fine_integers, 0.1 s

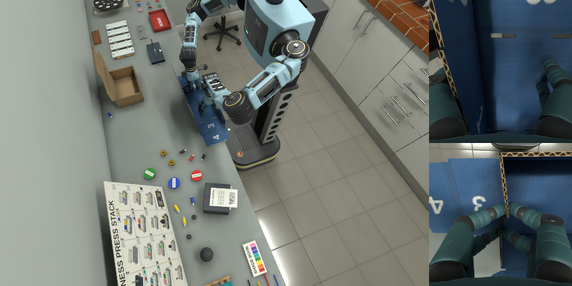R 388 -102 908, 0 0 -100, -4 100 0, 0, tips 18 2 127, 19 15 129, -19 7 126, -19 -7 125. L 338 56 874, 1 0 -100, 100 4 1, 103, tips 19 63 131, 19 -56 132, -19 -58 133, -19 63 131. Base. Camera 547 745 1883, -14 -43 -89, -94 34 -2
38760,-10242,90788,-623,31400,-28,0,1840,203,12664,1857,1501,12894,-1857,659,12589,-1857,-694,12535,33765,5552,87376,21707,22596,120,10310,1865,6288,13095,1857,-5641,13239,-1857,-5753,13252,-1857,6254,13078,0,0,0

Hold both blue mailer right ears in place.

38883,-10091,90335,-584,31444,-56,0,1855,2079,11281,1857,-494,12012,-1857,-744,11794,-1857,665,11756,33383,5517,91215,21891,22787,-276,10396,1873,6019,13203,1857,-6041,13139,-1857,-5958,13200,-1857,6054,13178,6,0,1
